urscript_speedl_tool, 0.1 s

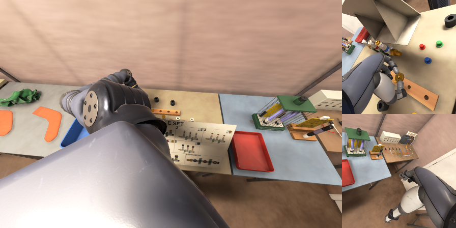R 550 197 -130, 0 100 0, 83 0 55, 96, tips 15 -12 123, 21 106 124, 4 106 125, -13 107 122, -28 104 102. L -202 643 467, 0 100 1, -73 -1 69, 10, tips 18 -29 107, 18 -64 108, 7 -44 65, -10 -41 58, -21 -41 52. Base. Head 57 58. Camera 735, 0 85 53, 100 0 0

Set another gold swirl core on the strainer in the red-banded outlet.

speedl(in_tool([0.000, 0.000, 0.000, 0.00, 0.00, 0.00]), a=5) # right
rq_move(0) # right
set_thumb([0.000, 0.000, 0.000]) # right
set_index([0.000, 0.000, 0.000]) # right
set_middle([0.000, 0.000, 0.000]) # right
set_ring([0.000, 0.000, 0.000]) # right
set_little([0.000, 0.000, 0.000]) # right
speedl(in_tool([-0.067, -0.179, -0.103, -0.05, 0.03, -0.15]), a=5) # left
rq_move(255) # left
set_thumb([0.000, 0.000, 0.000]) # left
set_index([0.000, 0.000, 0.000]) # left
set_middle([0.000, 0.000, 0.000]) # left
set_ring([0.000, 0.000, 0.000]) # left
set_little([0.000, 0.000, 0.000]) # left
set_base([0.000, 0.000, 0.00])
set_head([0.00, 0.00])
